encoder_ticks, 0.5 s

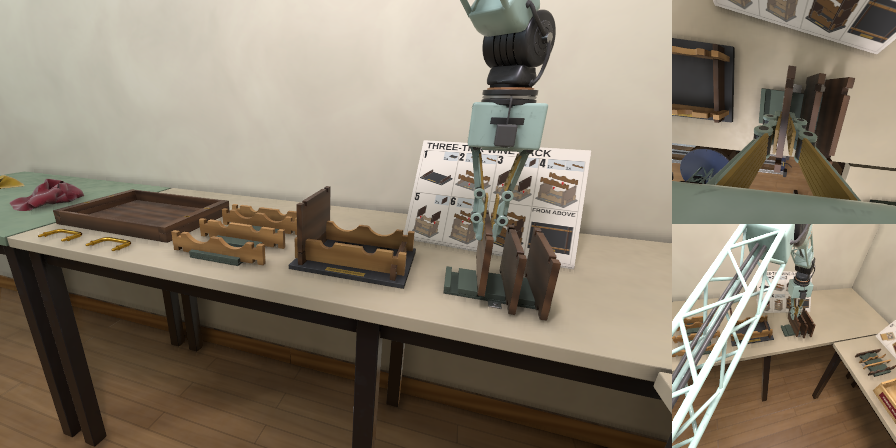R joints 37 61 68 0 51 -37, 818 -591 136, 0 0 -100, 1 -100 0, 11. Torso joints 235. Base. Camera 80 -531 377, 89 32 -33, 34 -94 1
2468,2744,2822,2049,2625,1622,11,235,0,0,2048

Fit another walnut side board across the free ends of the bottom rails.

2413,2676,2894,2047,2622,1673,0,235,0,0,2048
